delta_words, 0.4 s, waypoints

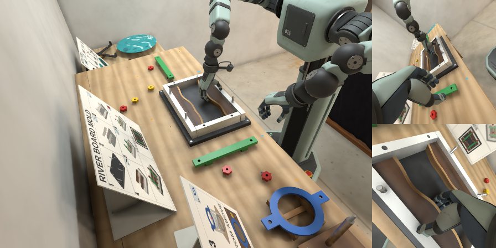R 77 628 835, 41 89 18, -80 45 -40, 61, tips 13 3 105, 18 76 106, 4 76 105, -11 76 102. L 239 514 549, -1 100 1, 68 1 -73, 26, tips 13 -20 105, 18 -58 106, 4 -58 106, -11 -59 102. Base. Camera 681, -5 69 72, 100 7 0

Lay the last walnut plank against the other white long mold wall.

R right 3 away 1 tipaway 0 close 2t500500500i499499500m500498500r500500500 L right 0 close 1t500500500i500500500m500500500 B500500500
